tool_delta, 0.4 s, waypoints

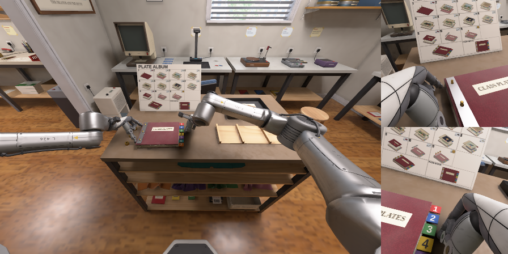R -21 502 522, -36 93 -1, 14 6 99, 0, tips 22 48 87, 20 44 131, 7 47 80, -11 44 72. L -286 496 506, 49 87 4, 8 0 -100, 74, tips 9 11 133, 16 -111 135, 7 -47 80, -11 -43 71. Base. Head 0 42. Camera 515, 0 67 74, 100 0 0

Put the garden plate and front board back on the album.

R497501500500500500500t500500501i498509504m499500499r500500500 L497499498500500500499t500499500i500498500m500500500r500500500 B500500500 E501500
